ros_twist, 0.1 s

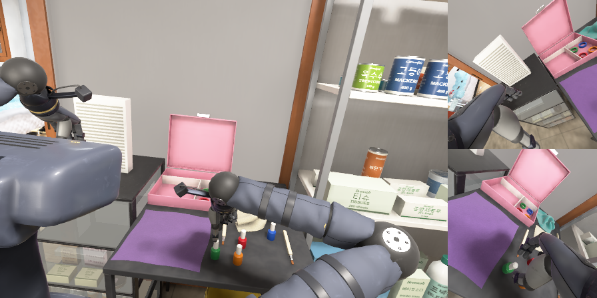R 428 -248 93, 0 0 -100, 99 -14 0, 34, tips 15 22 124, 23 71 126, 6 71 125, -10 40 66, -21 39 60. L 482 147 287, 0 0 -100, -100 0 0, 96, tips 15 12 123, 21 -106 124, 4 -106 125, -13 -107 122, -28 -104 102. Base. Camera -154 -187 545, 94 -10 -33, -7 -99 9

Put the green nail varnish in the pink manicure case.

right_twist: {linear: {x: -0.006, y: -0.003, z: -0.093}, angular: {x: 0.00, y: 0.00, z: 0.00}}
right_gripper: {position: 0.030}
right_thumb: {thumb_x: 0.000, thumb_y: 0.000, thumb_z: 0.000}
right_index: {index_x: 0.000, index_y: 0.000, index_z: 0.000}
right_middle: {middle_x: 0.000, middle_y: 0.016, middle_z: 0.000}
right_ring: {ring_x: 0.000, ring_y: 0.000, ring_z: 0.000}
right_little: {little_x: 0.000, little_y: 0.000, little_z: 0.000}
left_twist: {linear: {x: 0.000, y: 0.000, z: 0.000}, angular: {x: 0.00, y: 0.00, z: 0.00}}
left_gripper: {position: 0.096}
left_thumb: {thumb_x: 0.000, thumb_y: 0.000, thumb_z: 0.000}
left_index: {index_x: 0.000, index_y: 0.000, index_z: 0.000}
left_middle: {middle_x: 0.000, middle_y: 0.000, middle_z: 0.000}
left_ring: {ring_x: 0.000, ring_y: 0.000, ring_z: 0.000}
left_little: {little_x: 0.000, little_y: 0.000, little_z: 0.000}
cmd_vel: {linear: {x: 0.000, y: 0.000}, angular: {z: 0.00}}
